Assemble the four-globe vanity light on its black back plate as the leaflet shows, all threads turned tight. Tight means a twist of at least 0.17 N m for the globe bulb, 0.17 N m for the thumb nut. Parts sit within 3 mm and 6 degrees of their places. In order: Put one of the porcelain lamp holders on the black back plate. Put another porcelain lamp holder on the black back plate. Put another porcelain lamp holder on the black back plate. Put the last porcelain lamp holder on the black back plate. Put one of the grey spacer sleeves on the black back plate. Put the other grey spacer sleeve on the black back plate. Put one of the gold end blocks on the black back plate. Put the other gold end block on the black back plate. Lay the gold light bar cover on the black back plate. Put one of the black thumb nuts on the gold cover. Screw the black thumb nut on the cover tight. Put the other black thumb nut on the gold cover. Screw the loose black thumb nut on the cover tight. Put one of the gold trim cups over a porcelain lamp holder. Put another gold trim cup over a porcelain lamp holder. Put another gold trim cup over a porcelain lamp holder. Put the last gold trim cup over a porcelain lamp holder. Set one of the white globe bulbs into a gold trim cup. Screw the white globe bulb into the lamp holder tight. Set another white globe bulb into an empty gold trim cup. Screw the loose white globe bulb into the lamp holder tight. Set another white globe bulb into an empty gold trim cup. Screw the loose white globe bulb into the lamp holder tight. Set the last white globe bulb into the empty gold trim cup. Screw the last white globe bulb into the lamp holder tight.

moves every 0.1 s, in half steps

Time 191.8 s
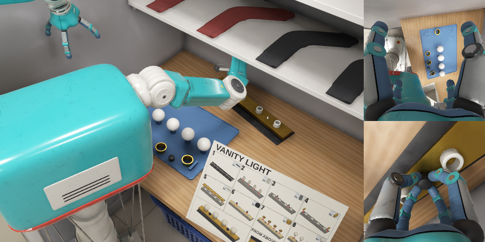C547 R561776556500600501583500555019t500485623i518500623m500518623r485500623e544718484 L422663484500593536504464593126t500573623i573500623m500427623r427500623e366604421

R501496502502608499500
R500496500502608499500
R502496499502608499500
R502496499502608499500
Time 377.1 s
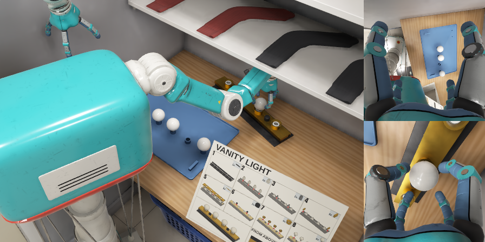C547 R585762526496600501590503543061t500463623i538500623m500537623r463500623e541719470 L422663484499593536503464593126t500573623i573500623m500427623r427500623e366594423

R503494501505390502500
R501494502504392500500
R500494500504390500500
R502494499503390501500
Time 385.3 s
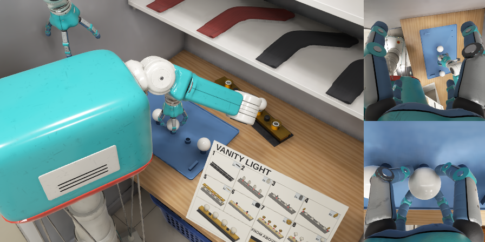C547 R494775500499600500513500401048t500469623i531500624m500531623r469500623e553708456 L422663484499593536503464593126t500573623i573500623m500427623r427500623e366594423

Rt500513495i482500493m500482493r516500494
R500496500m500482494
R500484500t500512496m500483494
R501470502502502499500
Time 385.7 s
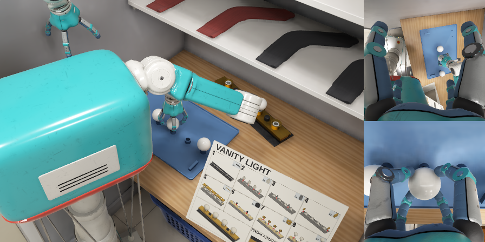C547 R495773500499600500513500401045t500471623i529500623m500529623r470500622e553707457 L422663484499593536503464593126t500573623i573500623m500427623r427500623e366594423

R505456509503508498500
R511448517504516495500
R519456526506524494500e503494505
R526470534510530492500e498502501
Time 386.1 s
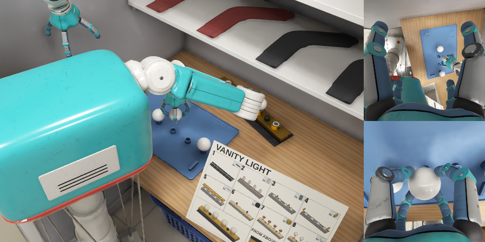C547 R498763505503600504499504400045t500471623i529500623m500529623r470500622e554704458 L422663484499593536503464593126t500573623i573500623m500427623r427500623e366594423

R530480538510534492500e497506502
R532488542510534492500e497506504
R534492541510534494500e495508503
R536490540510534494500e496508500
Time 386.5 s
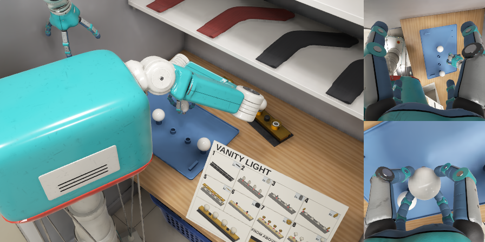C547 R505761514510599510474512404045t500471623i529500623m500529623r470500622e554706459 L422663484499593536503464593126t500573623i573500623m500427623r427500623e366594423

R539490538509534495500
R540490535507534496500
R541492532508534498500
R543492531508534498500
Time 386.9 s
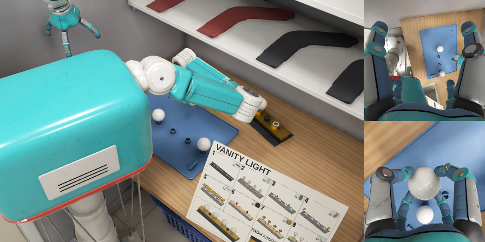C547 R514760522515598512450518415045t500471623i529500623m500529623r470500622e553707459 L422663484499593536503464593126t500573623i573500623m500427623r427500623e366594423

R545492528506534499500
R547492527507534501500
R548494524507534501500e494510494
R548494521505534502500e494512494
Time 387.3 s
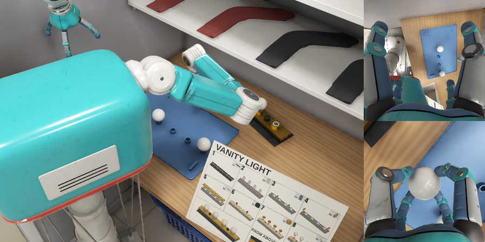C547 R524759528517598512430521432045t500471623i529500623m500529623r470500622e552708458 L422663484499593536503464593126t500573623i573500623m500427623r427500623e366594423

R550494520505534502500e495508496
R550494520507534501500e498506497
R551496518508532502500e497506495
R550498516506532503500
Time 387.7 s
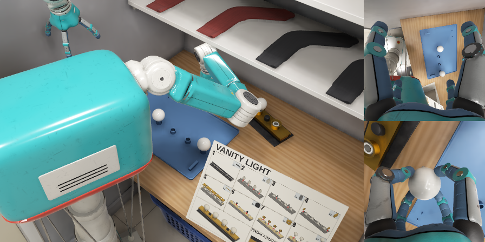C547 R535758533518598512415522453045t500471623i529500623m500529623r470500622e552709457 L422663484499593536503464593126t500573623i573500623m500427623r427500623e366594423

R552498515506534503500
R553496517507534505500
R553498517507534505500
R552500515506534506500
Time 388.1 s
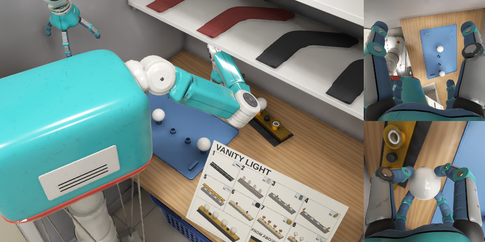C547 R546758537517598512405520477045t500471623i529500623m500529623r470500622e551710458 L422663484499593536503464593126t500573623i573500623m500427623r427500623e366594423

R550500516505534509500
R551498518505534509500
R551500518501534511500
R549500519500534512500
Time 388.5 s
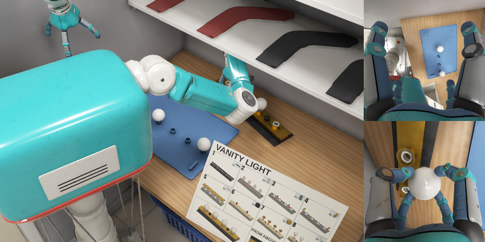C547 R557759541512599510401511503045t500471623i529500623m500529623r470500622e550711461 L422663484499593536503464593126t500573623i573500623m500427623r427500623e366594423

R549500519498534513500
R550500520498532513500
R547502519496530514500
R541502516495528512500
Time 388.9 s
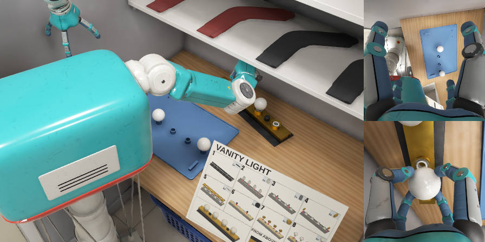C547 R568759545503600505404502527045t500471623i529500623m500529623r470500622e549709470 L423663484499593536503464593126t500573623i573500623m500427623r427500623e366594423

R526500511495520507500
R517498506497512504500
R508498502499506503500
R502498499500502500500
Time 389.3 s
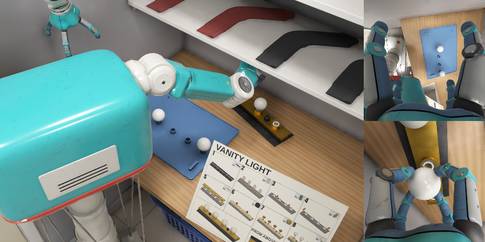C547 R571759547500600503406499535045t500471623i529500623m500529623r470500622e548707475 L422663484499593536503464593126t500573623i573500623m500427623r427500623e366594423

hold
hold
hold
R497500499
R494502497
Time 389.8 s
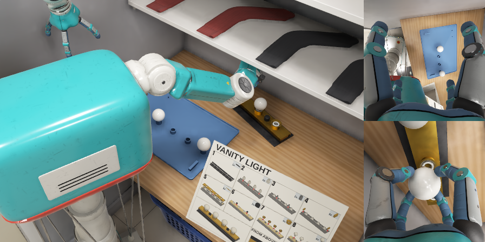C547 R571760547501600503406499535045t500471623i529500623m500529623r470500622e548707475 L422663484499593536503464593126t500573623i573500623m500427623r427500623e366594423

R493502495
R493504495498500501500
R496508497
R500508500
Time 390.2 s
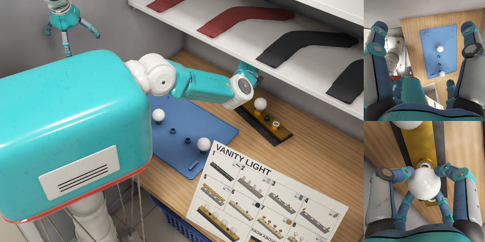C547 R569761546500600502406499535045t500471623i529500623m500529623r470500622e547708475 L422663484499593536503464593126t500573623i573500623m500427623r427500623e366594423

R500508500
R500508500
R500508500
R500508500
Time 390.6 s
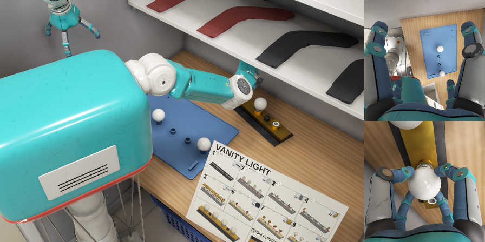C547 R569763546500600502406499535045t500471623i529500623m500529623r470500622e547709475 L422663484499593536503464593126t500573623i573500623m500427623r427500623e366594423

R501508497
R502498499
hold
hold
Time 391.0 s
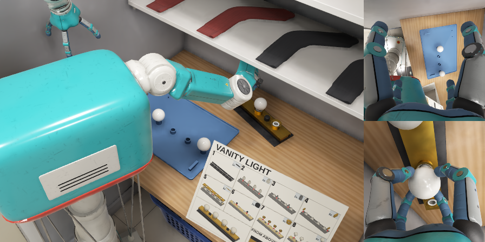C547 R569764546500600502406499535045t500471623i529500623m500529623r471500622e547709475 L423663484499593536503464593126t500573623i573500623m500427623r427500623e366594423

hold
hold
hold
hold
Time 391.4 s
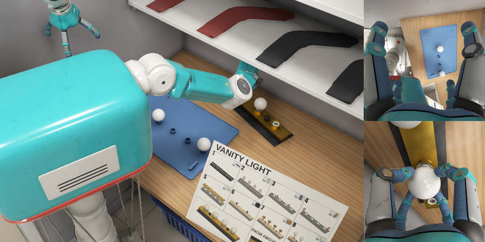C547 R569764546500600502406499535045t500471623i529500622m500529623r471500622e547709475 L422663484499593536503464593126t500573623i573500623m500427623r427500623e366594423

R501498497500524500500
R501498497500552500500
R499498498501576502500
R500498500503594501500
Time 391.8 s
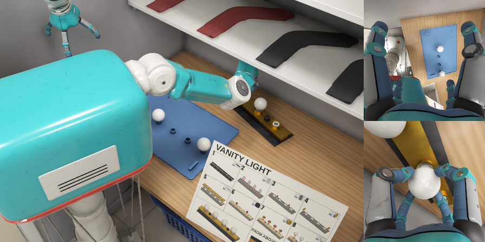C547 R569763546500600502424498565045t500471623i529500622m500529623r471500622e545711476 L422663484499593536503464593126t500573623i573500623m500427623r427500623e366594423

R501500497500602500500
R502498499500606500500
R501498497501606502500
R500498500503604501500
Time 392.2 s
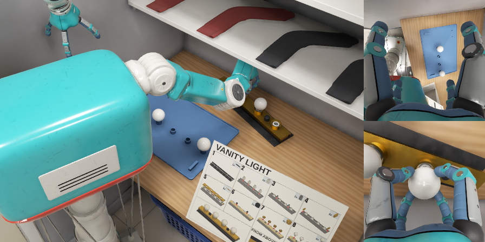C547 R570763546500600503493497600045t500471623i529500622m500529623r471500622e542715477 L422663484499593536503464593126t500573623i573500623m500427623r427500623e366594423

R499500498500604500500
R500498500500604500500
R500498500500606500500
R500498500500604500500e469518519
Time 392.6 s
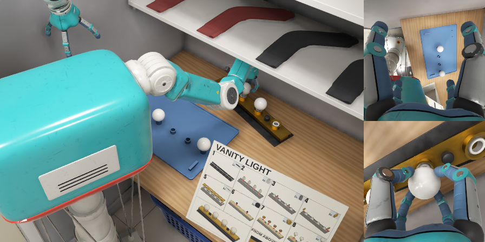C547 R570763546500600502565498576045t500471623i529500622m500529623r471500622e537718480 L422663484499593536503464593126t500573623i573500623m500427623r427500623e366594423

R499500498500606500500
R499498498502604499500
R502498499502606499500
R502498499500604500500
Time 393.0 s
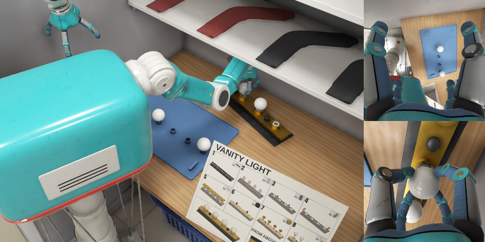C547 R570764546501600503600499506045t500471623i529500622m500529623r471500622e530722484 L422663484499593536503464593126t500573623i573500623m500427623r427500623e366594423

R500498500500604500500
R499498498500604500500
R499498498502604499500
R502496499502604499500
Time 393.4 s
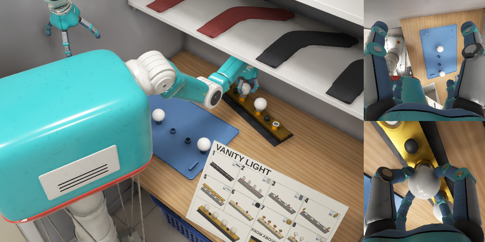C547 R570764546500600503574501433045t500471623i529500622m500529623r471500622e524723490 L423663484499593536503464593126t500573623i573500623m500427623r427500623e366594423

R501496497500604500500
R500496500500604500500
R500496500499604498500
R499496498499604498500i485500495m499484494r515500494
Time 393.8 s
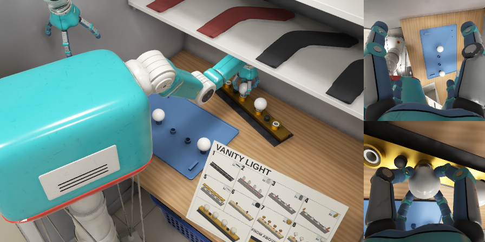C547 R571764546500600502505502400044t500471623i529500622m500529623r471500622e518722495 L423663484499593536503464593126t500573623i573500623m500427623r427500623e366594423

R500496500502606499500
R500496500502596499500e467484539
R500496500500560500500
R497496499
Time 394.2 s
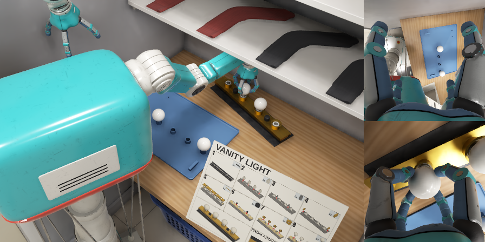C547 R571764546500600503443502418044t500471623i529500623m500529623r471500622e513720502 L422663484499593536503464593126t500573623i573500623m500427623r427500623e366594423

R499496498499504498500
hold
R500496500500500500500
hold
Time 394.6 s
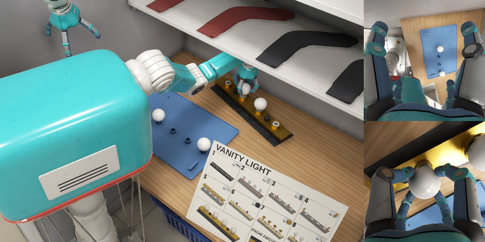C547 R571764546501600502442502419044t500471623i529500623m500529623r471500622e512720502 L422663484499593536503464593126t500573623i573500623m500427623r427500623e366594423

hold
R499496498500498500500t500508497i488500496m500488496r511500496e495496507
R499496498500492500500t500503499i496500499m500496499r504500499e492494511
R498496501501474502500t500499500i501500500m500501500r499500500e495496507
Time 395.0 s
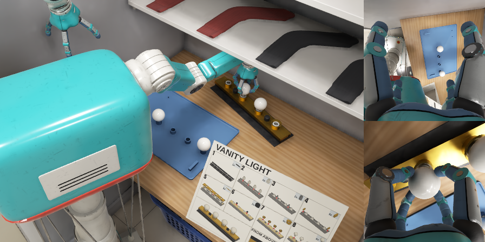C547 R571764546501600502446502416046t500471623i530500623m500530623r470500622e512719503 L422663484499593536503464593126t500573623i573500623m500427623r427500623e366594423

R498498501500454500500t500498500i502500500m500502500r498500500
R499498498500428500500t500497500i503500500m500503500r497500500
R501500497500406500500
R501500497500398500500r499500500
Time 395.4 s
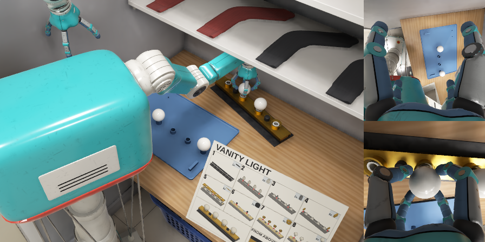C547 R570764546501600503501503400052t500467623i533500623m500532623r468500622e513721501 L422663484499593536503464593126t500573623i573500623m500427623r427500623e366594423

R499498498498398501500
R501498497498396501500t500499500i501500500m500501500r499500500
R502498499500398500500
R502498499500398500500
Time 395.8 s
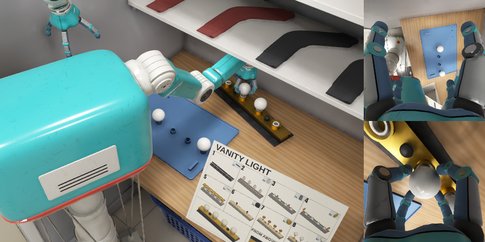C547 R570764547501600502571501430053t500467623i533500623m500533623r467500622e518723495 L422663484499593536503464593126t500573623i573500623m500427623r427500623e366594423

R502498499501398502500r499500501e533504465
R501498497501398502500m500501500r499500501
R501498497500398500500
R500498500500398500500t500499500
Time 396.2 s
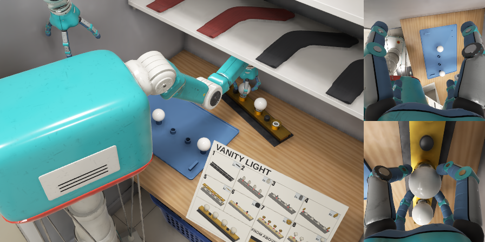C547 R570764546501600503600499500054t500466623i534500623m500534623r466500623e525723489 L423663484499593536503464593126t500573623i573500623m500427623r427500623e366594423

R500498500500398500500
R502498499500398500500
R502496499500398500500
R499498498500398500500
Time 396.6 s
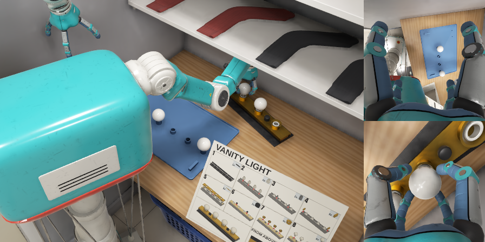C547 R570764546500600503572498570055t500466623i534500623m500534623r466500623e531722484 L422663484499593536503464593126t500573623i573500623m500427623r427500623e366594423

R500498500500396500500
R502498499499396498500
R502498499499398498500
R500496500498398501500
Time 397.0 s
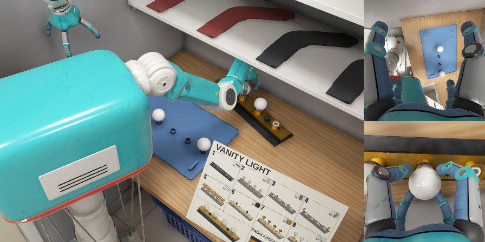C547 R569764546501600502502498600055t500466623i534500623m500534623r466500623e536719480 L422663484499593536503464593126t500573623i573500623m500427623r427500623e366594423

R500496500498396501500
R500498500500396500500
R501498497500396500500
R502498499500396500500
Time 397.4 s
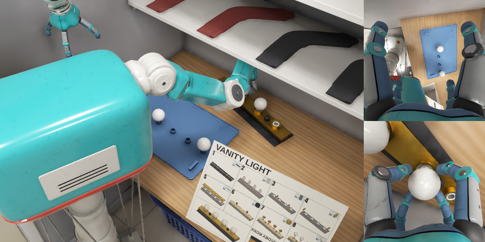C547 R569764546500600502430498572055t500466623i534500623m500534623r466500623e542715477 L422663484499593536503464593126t500573623i573500623m500427623r427500623e366594423

R500496500499396498500
R500498500499398498500
R500498500499398498500
R500498500500398500500
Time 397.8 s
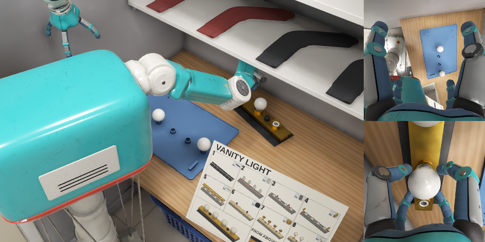C547 R569765546501600502400501503055t500466623i534500623m500534623r466500623e546710475 L422663484499593536503464593126t500573623i573500623m500427623r427500623e366594423

R499496498500404500500e510488497
R500496500500442500500
R500498500500478500500
hold
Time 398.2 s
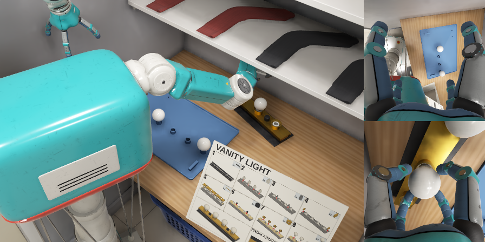C547 R569765546500600503406501467055t500466623i534500623m500534623r466500623e547708475 L422663484499593536503464593126t500573623i573500623m500427623r427500623e366594423

hold
R501498497500502500500t500503500i496500500m500496500r504500500
R502500499500504500500t500504500r505500500
R500500500500506500500t500504500i495500500m500496500r505500500
